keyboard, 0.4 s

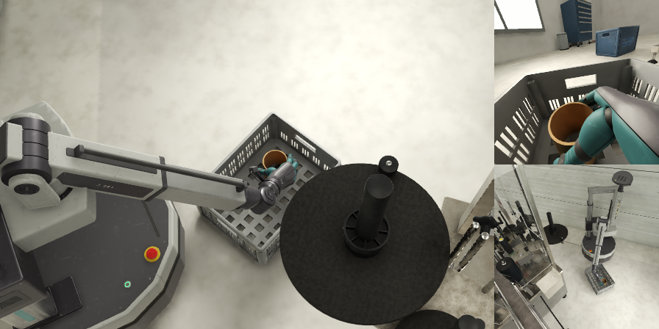R -39 1984 928, -27 71 65, 92 -1 39, 93, tips 15 -10 122, 21 103 119, 4 105 123, -13 104 120, -29 101 99. Camera 2080, -6 90 42, 100 7 0

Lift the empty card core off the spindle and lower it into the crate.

> d5 r70 s9
